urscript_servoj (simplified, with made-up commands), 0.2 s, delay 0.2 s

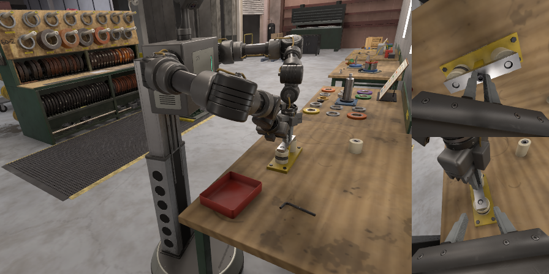R joints 88 35 -112 121 -25 -13 -96, 451 -35 157, 13 69 -71, 98 -18 0, 56. L joints 93 11 -111 102 -70 -1 133, 474 88 105, 0 0 -100, 73 68 0, 15. Torso joints 854. Base. Camera 577 -1005 592, -38 83 -40, 92 39 -7
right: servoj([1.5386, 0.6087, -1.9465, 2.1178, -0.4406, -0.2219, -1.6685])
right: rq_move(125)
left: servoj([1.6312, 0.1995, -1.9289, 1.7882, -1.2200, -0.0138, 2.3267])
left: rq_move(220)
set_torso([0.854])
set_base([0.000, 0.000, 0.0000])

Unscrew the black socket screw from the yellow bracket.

right: servoj([1.5324, 0.6107, -1.9380, 2.1173, -0.4467, -0.2223, -1.6709])
left: servoj([1.6124, 0.2047, -1.9018, 1.7824, -1.2466, -0.0250, 2.7197])
left: rq_move(192)
set_torso([0.855])
set_base([0.000, 0.000, 0.0001])
